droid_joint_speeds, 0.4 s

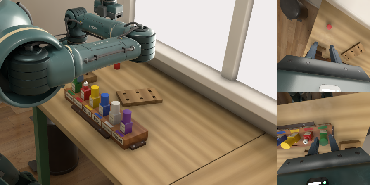R joints 90 2 -93 99 -90 86 -90, 342 83 96, -1 1 -100, -12 99 1, 33. L joints 106 34 -108 71 -75 86 -131, 566 229 166, 0 0 -100, 23 -97 0, 40. Torso joints 367. Base. Camera -242 -943 699, 57 67 -49, 79 -61 7

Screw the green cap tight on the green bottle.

[0.00, 0.00, 0.00, 0.00, 0.00, 0.00, -1.96, 1.00, 0.00, 0.00, 0.00, 0.00, 0.00, 0.00, 0.00, 0.63, 0.000, 0.000, 0.000, 0.000]
